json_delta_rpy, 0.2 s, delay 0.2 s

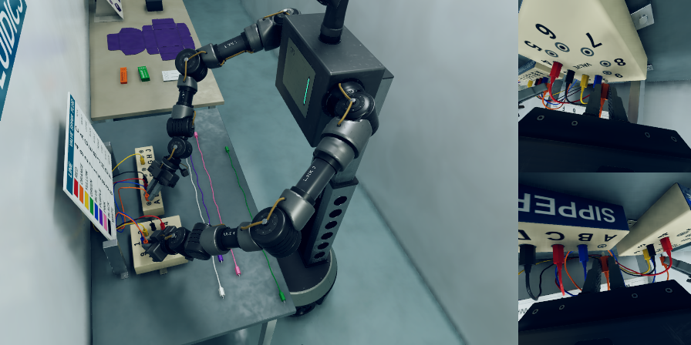R 649 -4 89, 66 39 -64, -51 86 0, 14. L 674 205 92, 54 -54 -65, 71 71 0, 14. Base. Camera 596 909 1155, -26 -63 -73, -95 30 8

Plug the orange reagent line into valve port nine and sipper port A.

{"right": {"grip": 0.00}, "left": {"grip": 0.00}}
